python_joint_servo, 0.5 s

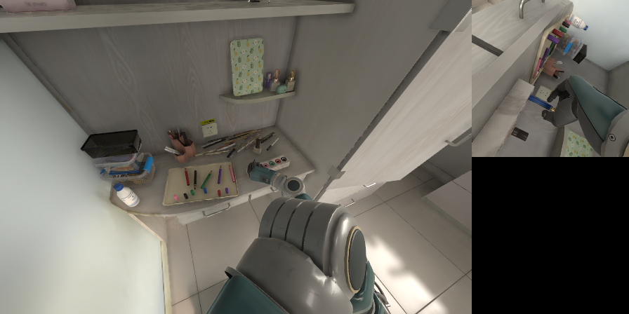R joints -38 8 49 114 98 -34 -152, 313 -494 89, 69 -68 -24, 70 71 -3, 10, tips 15 29 125, 15 64 126, 7 44 65, -10 42 58, -22 41 53. Torso joints 685. Base. Head -53 47. Camera 97 -68 656, 41 -54 -74, -80 -60 0
arm.servo_j([-0.658, 0.136, 0.853, 1.992, 1.711, -0.602, -2.652])
arm.gripper.move(0.010)
arm.move_thumb(0.015, 0.029, 0.125)
arm.move_index(0.015, 0.064, 0.126)
arm.move_middle(0.007, 0.044, 0.065)
arm.move_ring(-0.010, 0.042, 0.058)
arm.move_little(-0.022, 0.041, 0.053)
torso.move(0.685)
base.move(0.000, 0.000, 0.000)
head.move(-0.924, 0.825)

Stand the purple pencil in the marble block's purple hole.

arm.servo_j([-0.737, 0.169, 0.836, 2.209, 1.186, -0.664, -1.870])
arm.gripper.move(0.012)
arm.move_thumb(0.015, 0.027, 0.125)
arm.move_index(0.015, 0.066, 0.126)
arm.move_middle(0.007, 0.044, 0.072)
arm.move_ring(-0.010, 0.040, 0.065)
arm.move_little(-0.021, 0.039, 0.059)
